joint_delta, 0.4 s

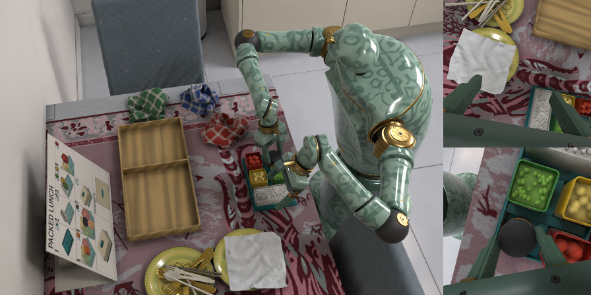R joints 113 18 -98 110 -105 80 -48, 438 24 51, -11 24 -96, 90 43 0, 51. L joints 117 66 -69 125 122 -115 92, 532 280 234, 50 -4 -86, -7 -100 1, 100. Torso joints 146. Base. Camera 910 1129 1629, -15 -59 -79, -96 26 -1

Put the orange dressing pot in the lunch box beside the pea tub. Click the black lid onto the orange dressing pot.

R504501502503503504501490 B500500500
